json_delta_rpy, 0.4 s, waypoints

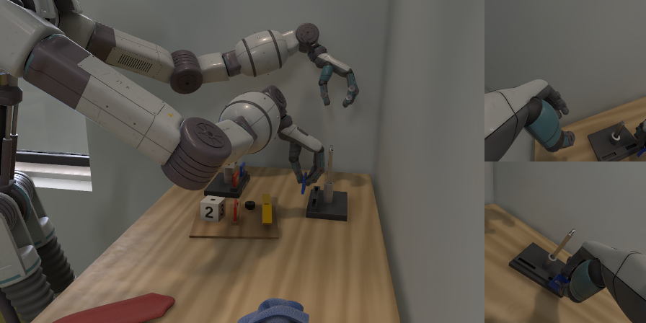R 750 55 111, -1 -1 -100, 93 -37 -1, 3, tips 22 47 153, 33 70 155, 9 69 155. L 915 254 308, -14 -34 -93, -92 38 0, 41, tips 21 -28 153, 30 -88 154, 6 -89 154. Base. Camera 337 -1180 549, 17 94 -29, 98 -18 0

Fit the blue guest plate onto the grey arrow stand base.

{"right": {"position": {"x": 30.6, "y": -10.9, "z": -16.5}, "rotation": {"roll": 0.1, "pitch": -0.8, "yaw": -0.3}, "grip": 0.00, "thumb": {"thumb_x": 1.9, "thumb_y": 18.4, "thumb_z": -6.5}, "index": {"index_x": -0.7, "index_y": -8.2, "index_z": -2.9}, "middle": {"middle_x": -0.9, "middle_y": -9.6, "middle_z": -4.2}}, "left": {"position": {"x": -0.6, "y": 0.2, "z": 1.2}, "rotation": {"roll": 0.1, "pitch": 0.1, "yaw": 0.3}, "thumb": {"thumb_x": 0.1, "thumb_y": -0.1, "thumb_z": 0.2}}, "base": {"forward": -0.2, "left": 0.1, "turn_left": 0.0}}
